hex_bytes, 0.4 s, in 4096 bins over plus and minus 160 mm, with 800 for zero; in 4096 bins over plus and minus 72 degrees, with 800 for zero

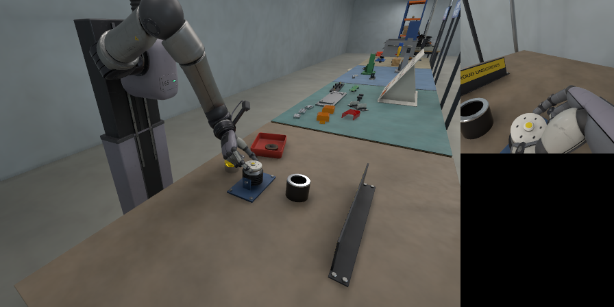R 51 326 567, 70 66 -25, -34 0 -94, 32, tips 12 7 104, 12 64 105, 5 38 52, -9 36 46. Base. Camera 396, -1 46 89, 100 2 0

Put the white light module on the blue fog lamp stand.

8008008008008008006F97FE7728018008A38008007F282E8007F9822800800800
